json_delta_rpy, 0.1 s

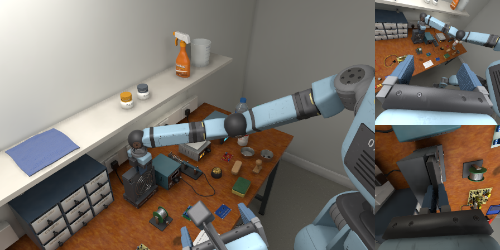R 747 -493 192, 0 -2 -100, -71 71 -1, 9. L 585 104 632, 3 -92 -39, -96 -14 25, 94. Camera 676 347 1027, -13 -80 -58, -99 15 1

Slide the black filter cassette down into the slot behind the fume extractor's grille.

{"right": {"grip": 0.31}}
